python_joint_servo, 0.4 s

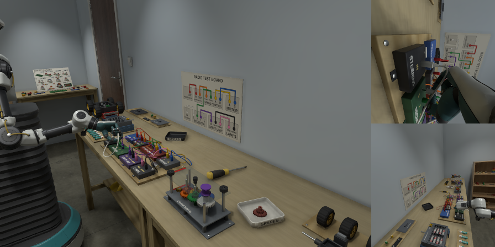R joints -5 32 103 -14 -45 -8, 471 -488 59, 27 -74 -61, 95 29 7, 0, tips 17 36 106, 18 57 108, 7 46 62, -10 44 56, -22 42 51. Torso joints 341. Base. Camera 83 -1684 533, 53 79 -31, 82 -57 -3
arm.servo_j([-0.090, 0.557, 1.793, -0.250, -0.784, -0.148])
arm.gripper.move(0.000)
arm.move_thumb(0.017, 0.036, 0.106)
arm.move_index(0.018, 0.057, 0.108)
arm.move_middle(0.007, 0.046, 0.062)
arm.move_ring(-0.010, 0.044, 0.056)
arm.move_little(-0.022, 0.042, 0.051)
torso.move(0.341)
base.move(0.000, 0.000, 0.000)

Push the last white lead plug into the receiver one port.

arm.servo_j([-0.094, 0.533, 1.788, -0.307, -0.767, -0.144])
arm.move_thumb(0.020, 0.058, 0.091)
arm.move_index(0.023, 0.035, 0.091)
arm.move_ring(-0.011, 0.044, 0.056)
